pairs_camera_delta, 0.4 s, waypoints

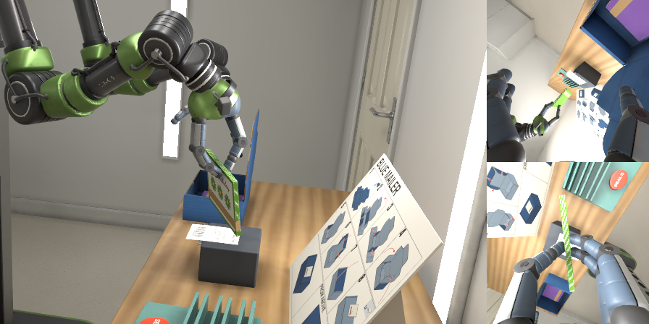R -40 9 940, 9 97 21, -93 16 -34, 3, tips 0 -11 145, 12 9 147, -12 9 147. L -85 -60 1280, -26 81 -53, 83 46 30, 126, tips 0 88 138, 12 -86 139, -12 -86 139. Base. Camera 503, 9 -96 -27

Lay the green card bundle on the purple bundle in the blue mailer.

R: position x=-42 y=-88 z=+104 rotation rx=+6.2 ry=-19.0 rz=-13.6 grip=-3 thumb thumb_x=+0 thumb_y=+19 thumb_z=-9 index index_x=+0 index_y=-14 index_z=-7 middle middle_x=+0 middle_y=-14 middle_z=-6 | L: position x=-14 y=-54 z=-47 rotation rx=-24.9 ry=+22.3 rz=-12.8 thumb thumb_x=+0 thumb_y=-1 thumb_z=+0 index index_x=+0 index_y=+0 index_z=+0 middle middle_x=+0 middle_y=+1 middle_z=+0
